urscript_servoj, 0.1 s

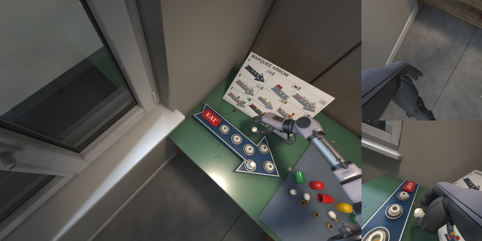R joints -16 49 88 97 -44 -47, 375 -443 926, 2 32 -95, 91 39 15, 19, tips 15 29 124, 22 63 126, 5 63 125, -12 43 56, -28 41 51. L joints -34 0 51 6 -32 0, -168 256 660, -79 -9 -61, -61 -3 79, 96, tips 15 12 123, 26 -105 124, 5 -106 125, -16 -106 122, -40 -102 103. Torso joints 646. Base. Camera 214 -15 1733, 35 -10 -93, -27 -96 0
servoj([-0.2746, 0.8617, 1.5299, 1.6935, -0.7656, -0.8210]) # right
rq_move(204) # right
set_thumb([0.015, 0.029, 0.124]) # right
set_index([0.022, 0.063, 0.126]) # right
set_middle([0.005, 0.063, 0.125]) # right
set_ring([-0.012, 0.043, 0.056]) # right
set_little([-0.028, 0.041, 0.051]) # right
servoj([-0.6017, 0.0011, 0.8849, 0.1058, -0.5543, -0.0056]) # left
rq_move(0) # left
set_thumb([0.015, 0.012, 0.123]) # left
set_index([0.026, -0.105, 0.124]) # left
set_middle([0.005, -0.106, 0.125]) # left
set_ring([-0.016, -0.106, 0.122]) # left
set_little([-0.040, -0.102, 0.103]) # left
set_torso([0.646])
set_base([0.000, 0.000, 0.0000])

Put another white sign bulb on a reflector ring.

servoj([-0.2198, 0.8315, 1.4694, 1.7400, -0.8736, -0.7609]) # right
rq_move(244) # right
set_thumb([0.017, 0.042, 0.121]) # right
set_index([0.021, 0.055, 0.123]) # right
set_middle([0.005, 0.059, 0.123]) # right
set_ring([-0.012, 0.042, 0.056]) # right
set_little([-0.027, 0.040, 0.051]) # right
set_base([0.000, 0.000, -0.0003])
